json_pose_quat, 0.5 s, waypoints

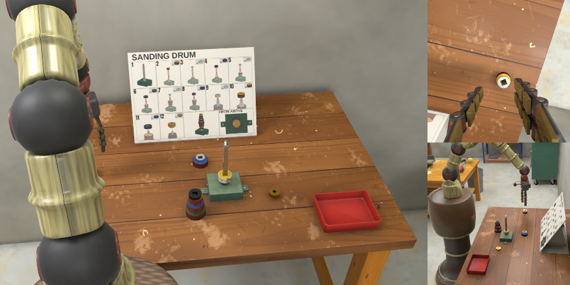R 591 231 914, 1 0 -100, -50 87 0, 56. Camera -368 -258 1783, 76 10 -64, 13 -99 1
{"arm": {"position": [0.591, 0.231, 0.914], "rotation": [0.003, -0.257, 0.967, 0.000], "gripper": 0.056}}

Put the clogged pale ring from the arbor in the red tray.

{"arm": {"position": [0.589, 0.104, 1.011], "rotation": [0.000, -0.180, 0.984, -0.002]}}
